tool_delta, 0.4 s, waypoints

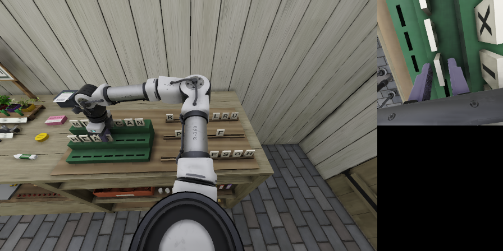R -382 481 370, -20 98 -1, -4 1 100, 26. Base. Camera 597, 0 74 67, 100 0 0

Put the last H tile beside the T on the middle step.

R475495439500500500500
